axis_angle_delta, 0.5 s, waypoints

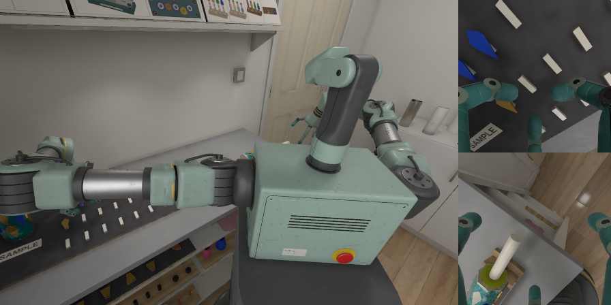R 724 -206 136, 29 24 -93, -72 -59 -38, 138, tips 0 -77 146, 67 39 147, -67 39 147. L 175 705 68, 0 -1 -100, 43 -90 1, 43, tips 0 29 132, 25 -15 133, -26 -15 133. Base. Camera -335 196 659, 84 0 -54, 3 -100 5

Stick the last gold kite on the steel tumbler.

right position: 0.0 0.0 0.1; gripper: 13.8; thumb: 0.0 0.0 0.0; index: 0.1 0.1 -0.1; middle: 0.0 0.0 -0.1
left position: -3.8 6.2 -4.4; rotation: 0.05 0.02 1.00 9.4; gripper: 4.3; thumb: 0.0 0.1 0.0; index: 0.0 0.0 0.0; middle: 0.0 0.0 0.0
base: 0.0 0.0 0.0
